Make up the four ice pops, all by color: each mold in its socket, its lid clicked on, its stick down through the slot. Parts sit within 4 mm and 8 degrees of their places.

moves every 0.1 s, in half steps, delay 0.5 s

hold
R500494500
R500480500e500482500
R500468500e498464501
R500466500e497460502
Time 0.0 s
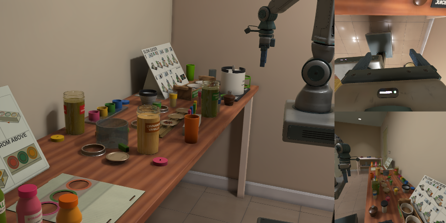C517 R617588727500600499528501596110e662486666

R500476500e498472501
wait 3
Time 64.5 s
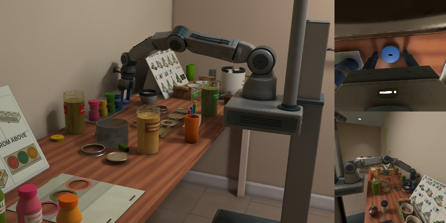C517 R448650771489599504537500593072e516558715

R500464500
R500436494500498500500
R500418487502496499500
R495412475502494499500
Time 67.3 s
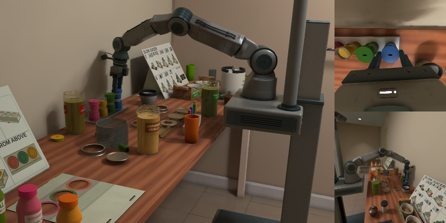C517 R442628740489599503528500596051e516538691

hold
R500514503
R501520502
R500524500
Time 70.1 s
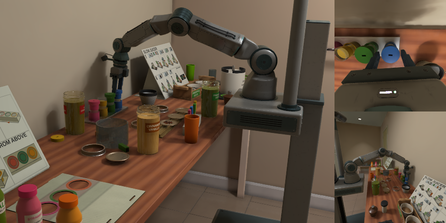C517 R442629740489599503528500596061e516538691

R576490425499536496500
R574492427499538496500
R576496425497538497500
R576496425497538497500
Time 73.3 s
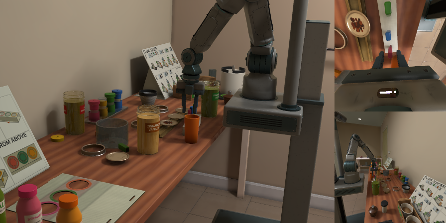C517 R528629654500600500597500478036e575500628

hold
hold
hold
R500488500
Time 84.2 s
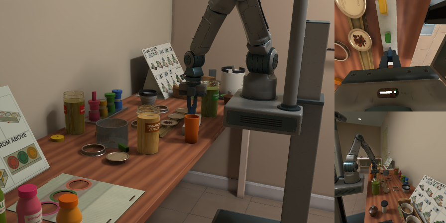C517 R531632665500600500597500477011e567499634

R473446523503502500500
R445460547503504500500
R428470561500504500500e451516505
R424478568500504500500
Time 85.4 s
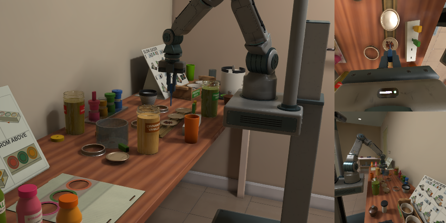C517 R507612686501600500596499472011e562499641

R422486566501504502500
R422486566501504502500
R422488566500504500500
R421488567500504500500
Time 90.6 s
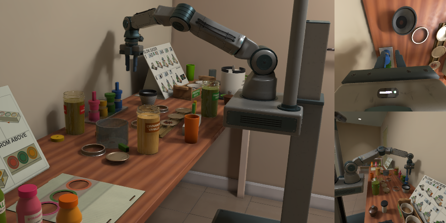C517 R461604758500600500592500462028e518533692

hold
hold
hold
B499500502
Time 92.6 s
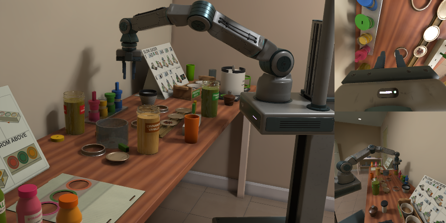C517 R461604696500600500600500506028e535530656

B490499541
R498500502 B493499530
B496499518
R500500504 B500499507
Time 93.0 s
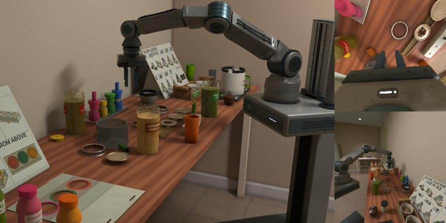C517 R467604660500600500596500527028e548530636

B507499508
B518500518
B531500535
B543502550
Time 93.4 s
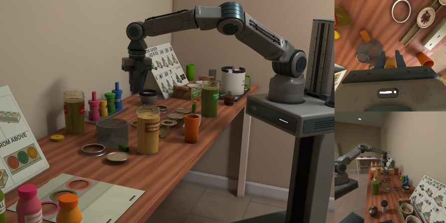C517 R473604643500600500593500537028e558530626

R499502494 B552503560
B559504567
B563504570
B565505572
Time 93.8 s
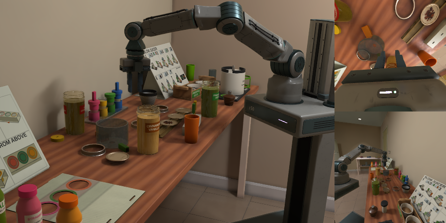C517 R471603636499600500591501540028e557529623

B565505572
B563505568
B558504561
B550503552
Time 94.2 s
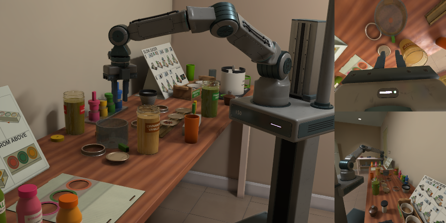C517 R461604601500600500585500553028e548529599

B540503541
B529502530
R500498504 B517501516
R498498506500502500500
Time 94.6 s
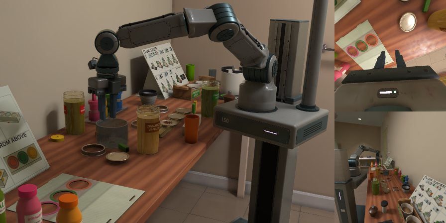C517 R458604544500600500570500572028e543530567

hold
hold
hold
hold
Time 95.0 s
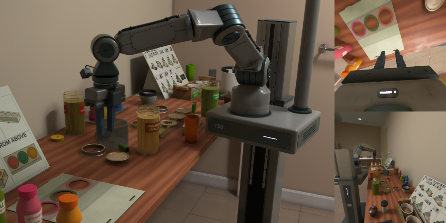C517 R461604515500600500561500580028e543530546

hold
B500500500
E488502
E463505
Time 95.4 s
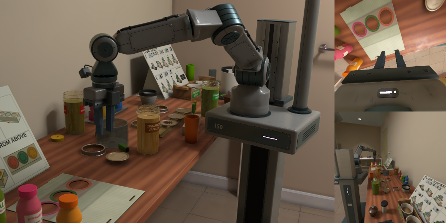C517 R460604516500600500562500579028e542530544

E429510
E397515
E372518
E359520
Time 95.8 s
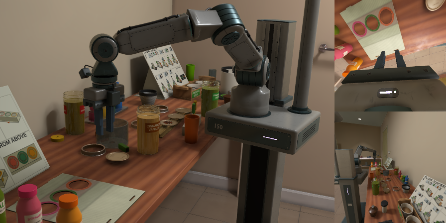C517 R460604516500600500561500579028e542530544

E359520
E372518
E398515
E434510
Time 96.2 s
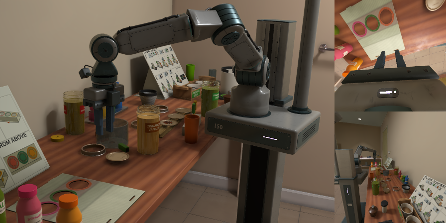C517 R460604516500600500562500579028e542530544

hold
hold
hold
hold
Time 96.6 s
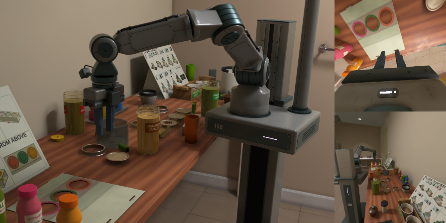C517 R460604516500600500562500579028e542530544

hold
hold
R484500526500504500540
R469502554501510502540
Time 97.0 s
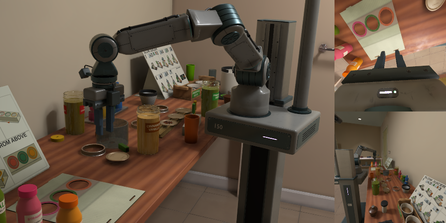C517 R460604516500600500562500579028e542530544

R454510579502514504527
R449522590504514503500
R446530594504514503500
R446532594504516503500e461518515
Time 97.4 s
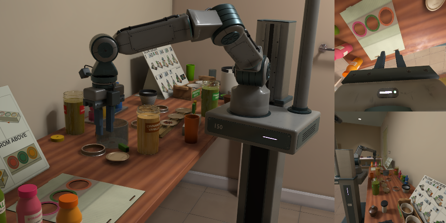C517 R460604516500600500562500579028e542530544

R448532593504516503500
R447534591504516503500
R444534593504516503500
R445534592504516503500
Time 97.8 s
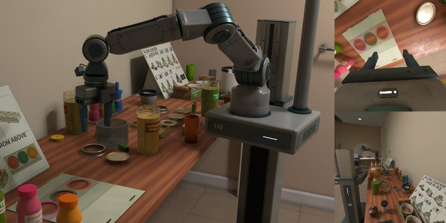C517 R450607533498600502569500572073e537529548

R447534591504514504500
R448536593504514504500e450534529
R448534593504516503500e448538535
R448534593504516503500e446540540
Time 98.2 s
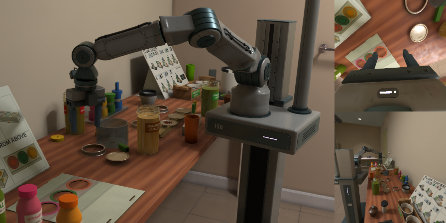C517 R439614553497600505577499563073e527533552

R448534593504516503500
R447534591504516503500
R445536592504516503500
R448536593504516503500
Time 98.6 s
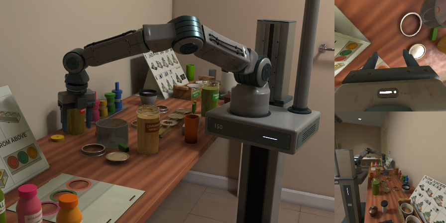C517 R427621573495600508584500555073e516539559

R448536593504514503500
R449538590504514503500
R448540589504516503500
R451542585504516503500
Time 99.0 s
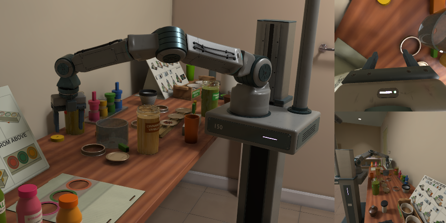C517 R416629593495599511590499544073e504548569

R461540569504512503500
R474534546503508501500
R486518521501504502500
R495506507
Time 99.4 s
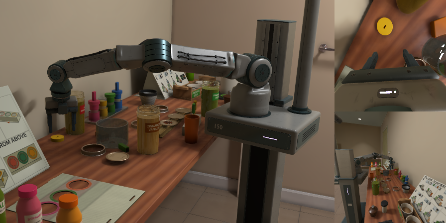C517 R405637613495599515594499533073e493559585

hold
hold
R498512505
R496524511
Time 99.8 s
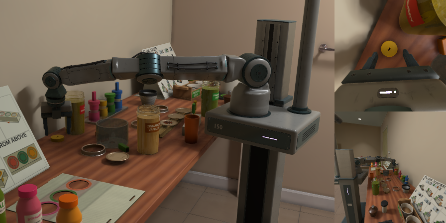C517 R398644625496598517597499526073e487573605

R498528510
R499520503
R501510497
hold
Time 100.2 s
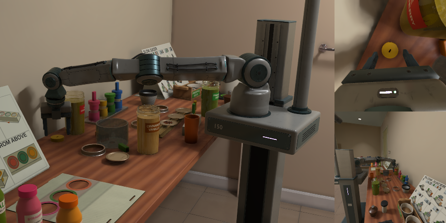C517 R397645626495598517597500525073e486575607

hold
hold
hold
R500500500500500500466
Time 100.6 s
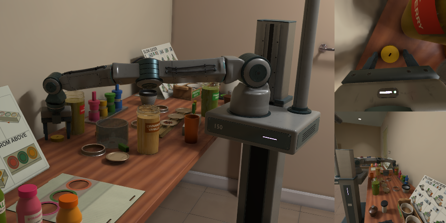C517 R397650627496598517597500525073e486579610

hold
hold
hold
R500494500500500500490
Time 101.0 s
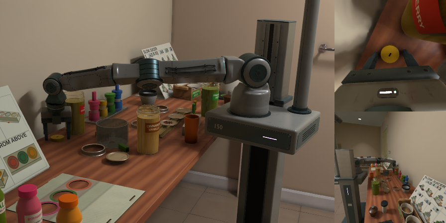C517 R397650627495598517597500525073e486579610

R500468500500500500490
R500436500
R502410504
R504396507
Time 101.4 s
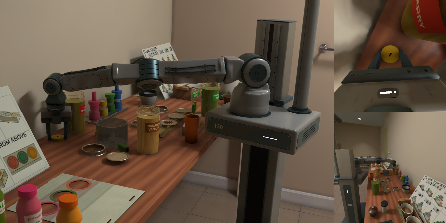C517 R397650627495598517597500525051e486579610

R504390509
R507388514e506446499
R512390523
R515396530
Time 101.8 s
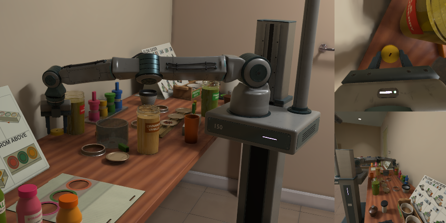C517 R397641627495598517597500526051e486574608

R521406547
R527424567
R536458585
R541490596502498499500
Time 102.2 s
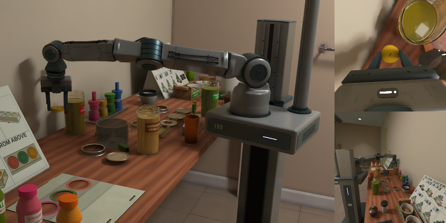C517 R397621629495598517597500525051e487561607

R543512599
R543522599e503486510
R543526599e500494518
R543526599e500494527
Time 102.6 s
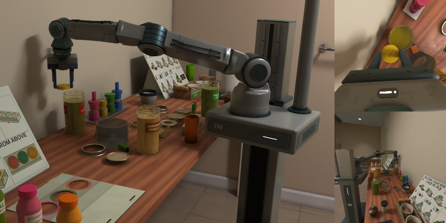C517 R403600641495598517597500526051e490549608

R544524601e500494536
R543524599e497498544
R542528598e497502548
R541534596e497508548
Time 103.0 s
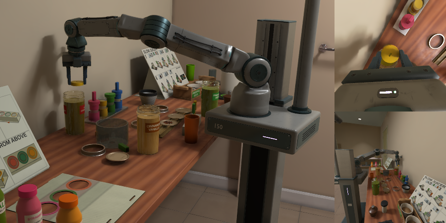C517 R412602663495598517596500526051e492542610

R538544590e495516549
R533556580e495524547
R522560554e494526532
R513554527e495522516
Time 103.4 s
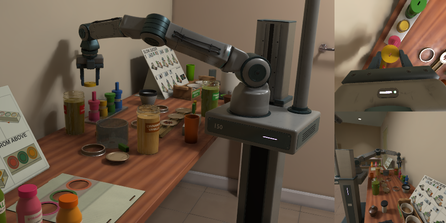C517 R421608684495598517596500526051e492541617

R504534509e496518504
R501516502
hold
hold
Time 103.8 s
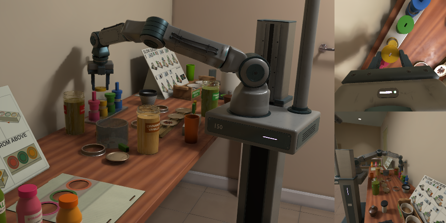C517 R429618702496598517596500526051e491544628

hold
hold
R500502504
R499508507
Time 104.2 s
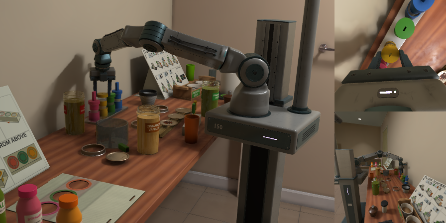C517 R430625704495598518596500526051e490548630

R501516506
R501518502
hold
R500502500
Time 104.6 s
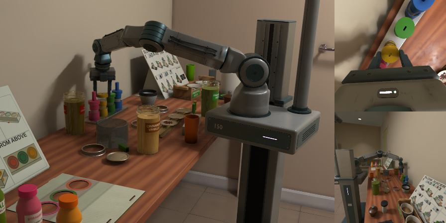C517 R430625704495598518596500526051e490548630

hold
hold
R500506500
R500510500
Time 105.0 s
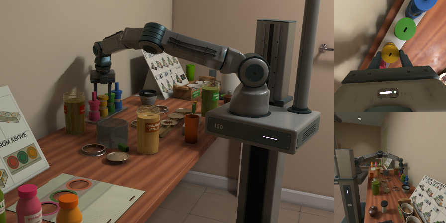C517 R430628705496598518596500526051e490550631

R500508500
hold
hold
hold
